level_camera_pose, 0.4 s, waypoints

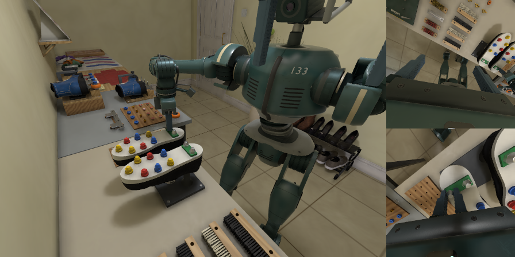R -87 355 605, 1 100 0, 20 0 -98, 16. L 136 46 225, 0 100 0, -74 0 68, 110. Base. Camera 527, 0 52 86, 100 -1 0
R478589401501600500520500402016 L534511306500600500426500568110 B500500500

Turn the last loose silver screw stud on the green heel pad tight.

R478589401501600500439500421000 L534512306
